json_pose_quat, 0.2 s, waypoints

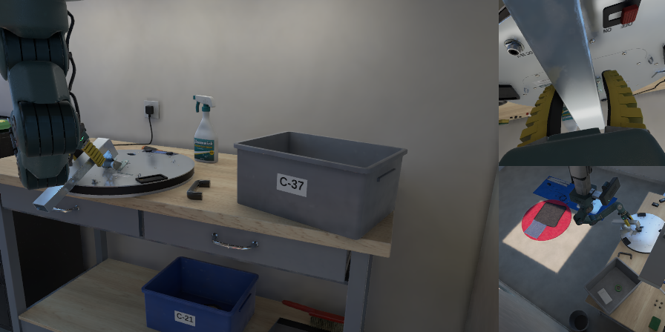R 358 232 88, 62 0 -79, -1 100 0, 60. Base. Camera -540 -649 398, 90 35 -26, 37 -93 3
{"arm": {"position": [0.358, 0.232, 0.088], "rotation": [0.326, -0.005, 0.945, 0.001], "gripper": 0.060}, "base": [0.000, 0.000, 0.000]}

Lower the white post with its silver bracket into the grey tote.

{"arm": {"gripper": 0.026}}
